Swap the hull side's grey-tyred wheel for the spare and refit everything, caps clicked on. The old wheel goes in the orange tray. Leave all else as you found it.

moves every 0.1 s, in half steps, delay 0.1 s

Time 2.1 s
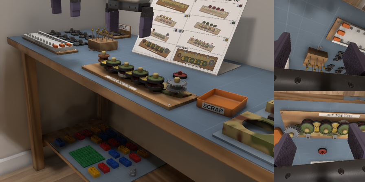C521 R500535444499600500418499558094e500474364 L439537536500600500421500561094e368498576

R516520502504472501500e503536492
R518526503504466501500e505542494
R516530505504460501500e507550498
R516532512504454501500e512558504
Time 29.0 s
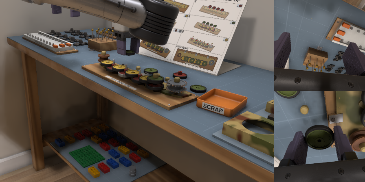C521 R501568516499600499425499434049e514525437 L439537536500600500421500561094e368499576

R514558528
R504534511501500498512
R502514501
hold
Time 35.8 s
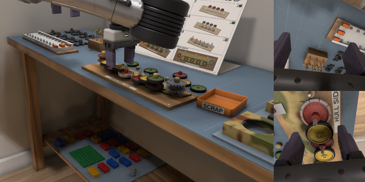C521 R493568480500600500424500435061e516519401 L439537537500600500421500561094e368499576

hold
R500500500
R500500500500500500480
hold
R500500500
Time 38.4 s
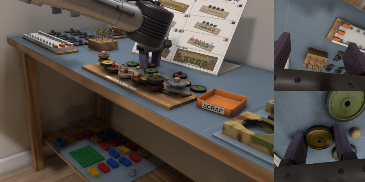C521 R520578518500600500424500435049e513527437 L439537536500600500421500561094e368498576

hold
hold
hold
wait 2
R494474491
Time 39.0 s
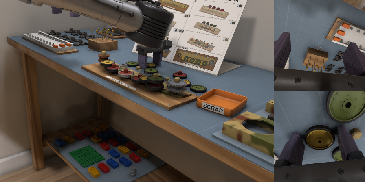C521 R520579518500600500424500435061e513527437 L439537536500600500421500561094e368498576

R488448476e515472474
R481430456
R472430434
R463438420
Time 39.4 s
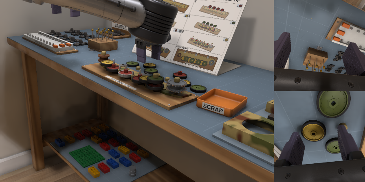C521 R517568512501600500424501435061e516521428 L439537537500600500421500561094e368498576

R459450412
R456468405
R455482404
R454502401
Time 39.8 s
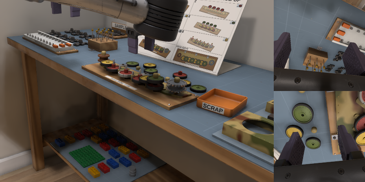C521 R509559496501600501424501435061e518518415 L439537537500600500421500561094e368499576

R456522405
R465548424
R474564445
R486560472
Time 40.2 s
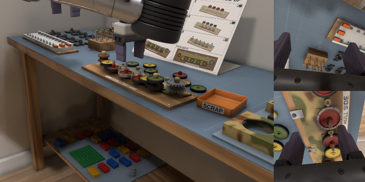C521 R500565476501600500424501435061e516516395 L439537536500600500421500561094e368499576

R494544491
R500524500
hold
hold
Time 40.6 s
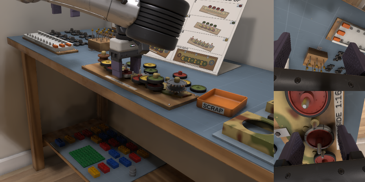C521 R499572474500600500424500435061e515518394 L439537537500600500421500561094e368498576

R500500500500500500480
hold
hold
hold
hold
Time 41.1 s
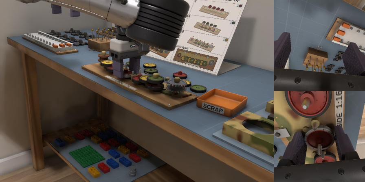C521 R499573474500600500424500435050e515518394 L439537536500600500421500561094e368498576

hold
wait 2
R500478500
R500456500
R500438500e506474499
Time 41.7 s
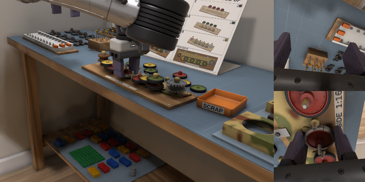C521 R499571474500600500424500435049e515518394 L439537536500600500421500561094e368498576

R505436496e505470496
R534450481
R566470459
R588484446
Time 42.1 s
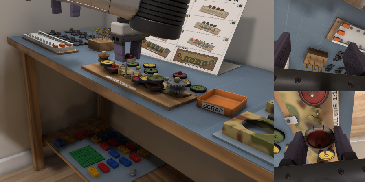C521 R501559472500600500424500435049e516512392 L439537537500600500421500561094e368499576

R596488442
R599492442
R599496442
R597498440
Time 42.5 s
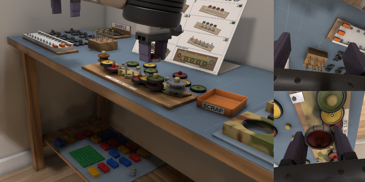C521 R521556460500600500424500435049e512505379 L439537536500600500421500561094e368499576

R597500440
R600504440
R599510442
R596516442
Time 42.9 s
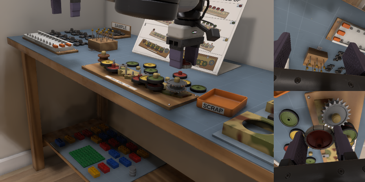C521 R541556448500600500424500434049e509502373 L439537536500600500421500561094e368499576

R593526442
R583540450
R567550460498500499500
R538548479
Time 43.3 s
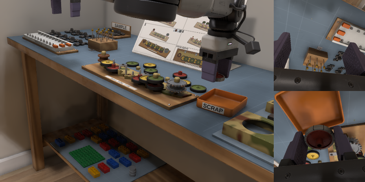C521 R561562436499600500424500435049e509503374 L439537536500600500421500561094e368499576

R512538494
R500522503
hold
hold
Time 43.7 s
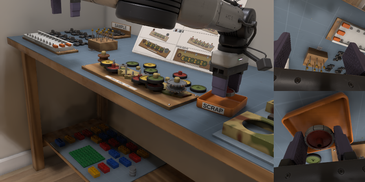C521 R566569433500600500424500434049e510506376 L439537536500600500421500561094e368499576

R500500500
R498504499
R498526499
R498546499
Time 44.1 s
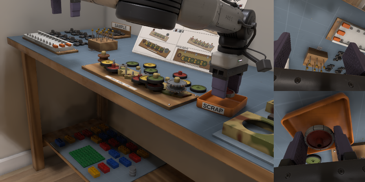C521 R566570433500600500424500435049e510506376 L439537536500600500421500561094e368499576

R497542500
R499526502500500500510
R500510500500500500506
hold
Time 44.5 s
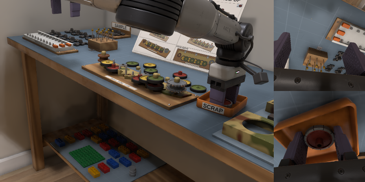C521 R565578433500600500424500435049e511508377 L439537536500600500421500561094e368499576

hold
R500500500
hold
hold
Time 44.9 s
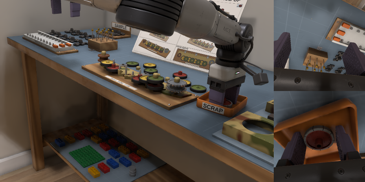C521 R565578433500600500424500434055e511508377 L439537536500600500421500561094e368499576

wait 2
R500470500
R498444506500500500506
R489442534e505486506
R477464568e514496528
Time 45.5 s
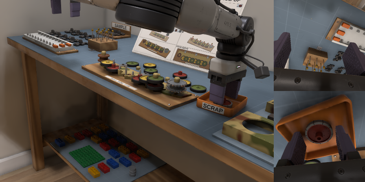C521 R565572433500600500424500435055e510507376 L439537536500600500421500561094e368499576

R466482595e518512543
R464492605
R462500607
R464504608
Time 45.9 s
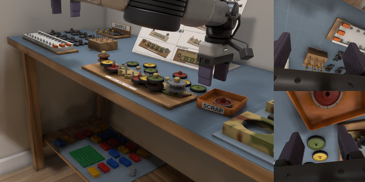C521 R559567451500600500424500434061e514508384 L439537537500600500421500561094e368499576

R462510607
R462512607
R462514607
R464516601
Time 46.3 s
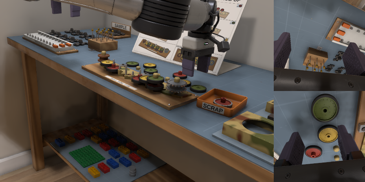C521 R552568473500600500424500435061e517514400 L439537536500600500421500561094e368499576

R469516584
R479516562
R489510532
hold
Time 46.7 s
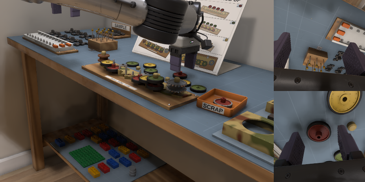C521 R545572491500600499424499435061e518519415 L439537537500600500421500561094e368499576

hold
hold
R500518500
R500534500
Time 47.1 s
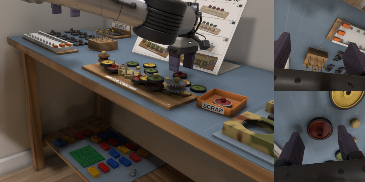C521 R545572492500600500424500435061e517520416 L439537536500600500421500561094e368499576

R498536499
R498522499
R500510500
hold
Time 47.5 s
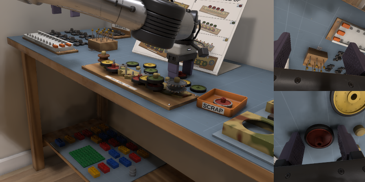C521 R545578492500600500424500435061e517522416 L439537536500600500421500561094e368499576

hold
R500500500500500500480
hold
hold
hold
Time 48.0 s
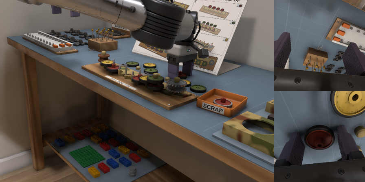C521 R545579492500600500424500435055e517522416 L439537536500600500421500561094e368499576

hold
hold
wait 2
R486476495500500500490e504482485
R470452487
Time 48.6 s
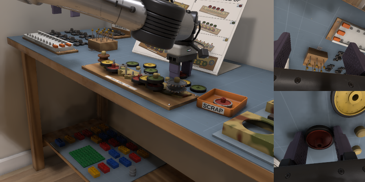C521 R545579492500600500424500435048e517522416 L439537536500600500421500561094e368499576

R450438477
R432442471
R417448468
R411456466
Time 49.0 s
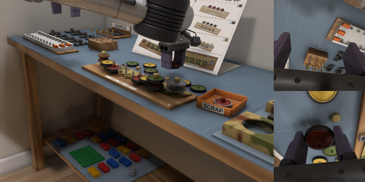C521 R533566487501600500424500435048e518516406 L439537536500600500421500561094e368499576

R408466463
R404474461
R403484460
R404494461
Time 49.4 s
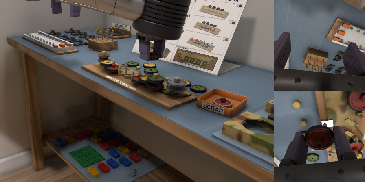C521 R516560481501600500424500434048e517514399 L439537536500600500421500561094e368499576

R424508468
R447520478
R473516490
R490506497
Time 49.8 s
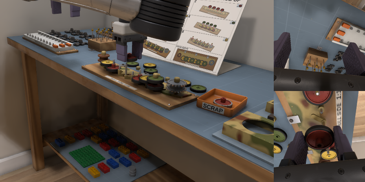C521 R499561474500600500425500434048e516514394 L439537536500600500421500561094e368499576

hold
hold
R501510498
R501522498
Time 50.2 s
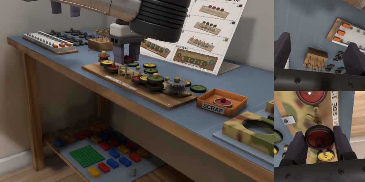C521 R499562474500600500424500435048e516514394 L439537536500600500421500561094e368499576

R501538498
R500546500
R500542500
R500530500
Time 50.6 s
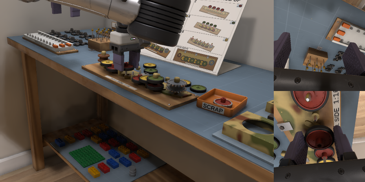C521 R499569473500600499424499434048e515517394 L439537537500600500421500561094e368499576

R500516500
hold
hold
R500502500502500501513
hold
